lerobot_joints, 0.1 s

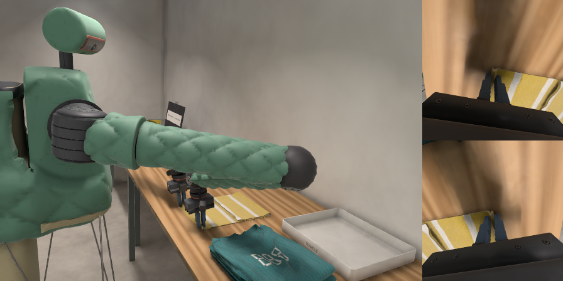R joints 85 30 -116 127 61 -72 14, 526 -14 14, 12 0 -99, -99 -1 -12, 10. L joints 48 56 -76 133 52 -88 -15, 525 200 15, 12 0 -99, 99 0 12, 9. Torso joints 692. Base. Camera 29 -1081 644, 43 87 -23, 90 -43 5
{"right_j1.pos": 84.9, "right_j2.pos": 29.6, "right_j3.pos": -115.6, "right_j4.pos": 126.5, "right_j5.pos": 61.1, "right_j6.pos": -72.1, "right_j7.pos": 13.7, "right_grip.pos": 9, "left_j1.pos": 48.5, "left_j2.pos": 55.8, "left_j3.pos": -76.2, "left_j4.pos": 132.9, "left_j5.pos": 51.7, "left_j6.pos": -87.9, "left_j7.pos": -15.4, "left_grip.pos": 8, "t1.pos": 692.2, "forward.pos": 0.0, "left.pos": 0.0, "turn_left.pos": 0.0}

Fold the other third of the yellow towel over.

{"right_j1.pos": 84.8, "right_j2.pos": 29.6, "right_j3.pos": -115.6, "right_j4.pos": 126.1, "right_j5.pos": 61.2, "right_j6.pos": -71.9, "right_j7.pos": 13.3, "right_grip.pos": 5, "left_j1.pos": 48.5, "left_j2.pos": 55.9, "left_j3.pos": -76.2, "left_j4.pos": 132.6, "left_j5.pos": 51.9, "left_j6.pos": -87.6, "left_j7.pos": -15.7, "left_grip.pos": 4, "t1.pos": 691.7, "forward.pos": 0.0, "left.pos": 0.0, "turn_left.pos": 0.0}
